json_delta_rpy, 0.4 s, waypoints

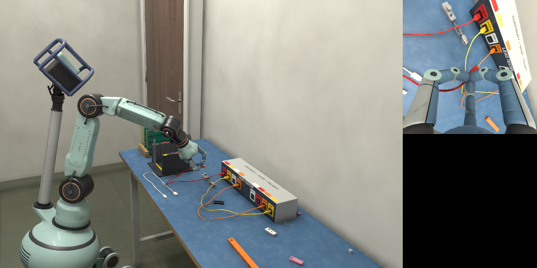R 442 -305 944, 53 -15 -83, 14 -95 27, 1, tips 0 -9 132, 7 3 133, -8 6 133. Base. Camera -594 -1482 1669, 62 71 -34, 75 -66 2

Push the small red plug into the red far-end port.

{"arm": {"position": {"x": -36.7, "y": -98.9, "z": 20.9}, "rotation": {"roll": 0.1, "pitch": -2.5, "yaw": -1.6}, "grip": 0.04, "thumb": {"thumb_x": 0.0, "thumb_y": 14.2, "thumb_z": -10.8}, "index": {"index_x": -19.0, "index_y": -10.9, "index_z": -18.8}, "middle": {"middle_x": 19.1, "middle_y": -11.9, "middle_z": -17.9}}, "base": {"forward": 0.1, "left": 0.0, "turn_left": 0.0}}
